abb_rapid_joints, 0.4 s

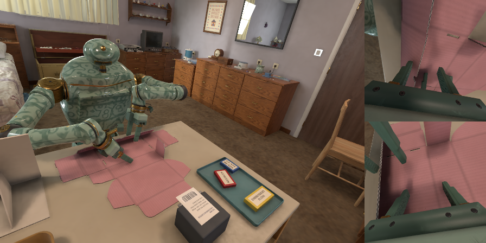R joints 93 39 -64 97 -104 85 -63, 599 -74 18, 0 66 -75, 100 1 0, 80. L joints 117 21 -81 106 -120 101 -36, 534 -5 58, 10 -25 -96, 99 2 10, 60. Torso joints 92. Base. Camera 1230 -380 550, -64 63 -45, 65 75 13
T_ROB_R: MoveAbsJ [93.1,39.1,-63.9,97.4,-103.5,84.5,-62.9], vmax, fine, tool0;
T_ROB_R: g_MoveTo 79.5;
T_ROB_L: MoveAbsJ [116.9,21.3,-80.9,105.7,-119.7,101.1,-35.9], vmax, fine, tool0;
T_ROB_L: g_MoveTo 60.0;
Set_torso [92.3];
Set_base [0.0,0.0,0.0];

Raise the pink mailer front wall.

T_ROB_R: MoveAbsJ [92.6,38.8,-64.4,97.5,-104.2,84.1,-62.2], vmax, fine, tool0;
T_ROB_R: g_MoveTo 80.0;
T_ROB_L: MoveAbsJ [117.7,22.3,-80.3,106.7,-119.2,101.5,-36.0], vmax, fine, tool0;
T_ROB_L: g_MoveTo 59.8;
Set_base [-0.1,0.0,0.0];
